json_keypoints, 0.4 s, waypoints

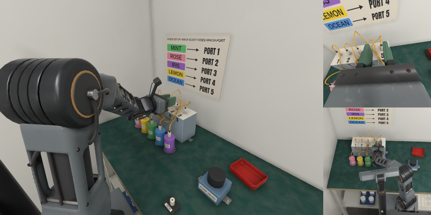R 494 236 255, 99 0 -11, 0 -100 0, 29. Base. Camera 94 -205 530, 55 69 -47, 78 -63 -2
{"arm": {"points": [374.9, 235.9, 267.9, 494.2, 260.2, 254.8, 494.2, 211.7, 254.8]}, "base": [0.0, 0.0, 0.000]}

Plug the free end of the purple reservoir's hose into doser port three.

{"arm": {"points": [293.8, 262.4, 267.4, 412.9, 314.0, 254.8, 413.4, 212.1, 254.8]}, "base": [0.2, 0.0, 0.001]}
